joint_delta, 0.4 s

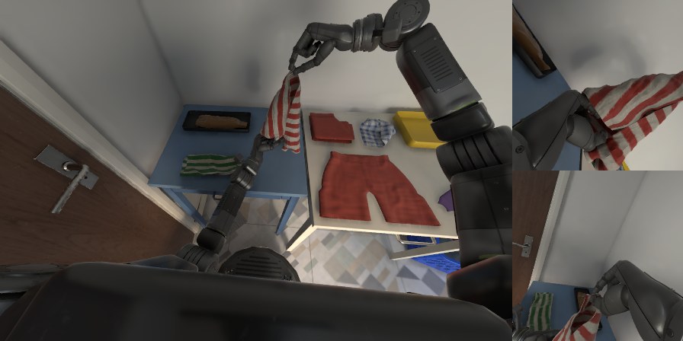R joints 79 32 -53 73 120 -62 -31, 561 -53 1142, -7 60 -80, 39 75 53, 0, tips 14 38 123, 17 52 124, 7 45 62, -11 43 55, -22 42 51. L joints 12 -9 -14 76 131 -17 -37, 561 -40 890, 40 -88 24, -91 -42 0, 14, tips 15 -26 124, 15 -67 125, 6 -44 75, -10 -40 66, -22 -39 59. Torso joints 295. Base. Head 5 55. Camera 83 5 1372, 54 5 -84, 9 -100 0

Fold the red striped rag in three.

Rt503515494i502488495m499500500r500500500l500500500 Lt500500500i500500500m500500500r500500500l500500500
